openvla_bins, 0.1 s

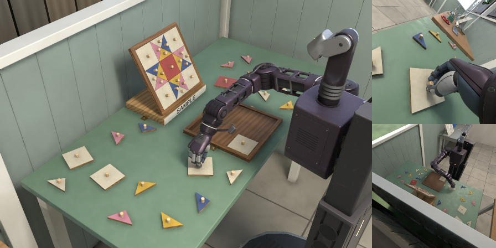R 53 139 1399, -1 78 63, -64 48 -60, 8, tips 13 28 105, 20 50 105, 6 49 106, -8 34 55, -18 32 50. Base. Camera 1011, 1 -78 -63

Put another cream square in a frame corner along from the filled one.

128 128 128 128 128 128 15 128 126 128 128 127 128 128 130 128 128 128 128 128 128 128 128 128 128
